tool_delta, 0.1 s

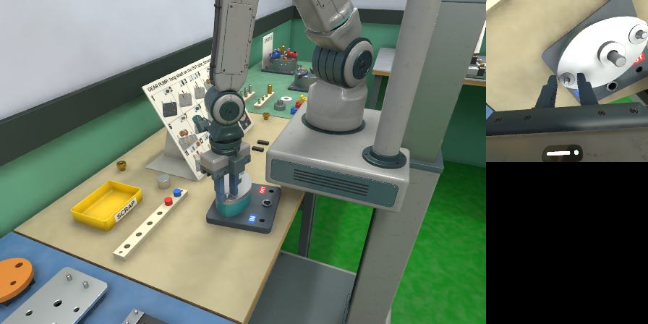R -39 471 625, 0 100 0, 71 0 70, 31. Base. Camera 550, 0 52 85, 100 0 0

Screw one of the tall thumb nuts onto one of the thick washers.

R505498479500500499500 B500500500
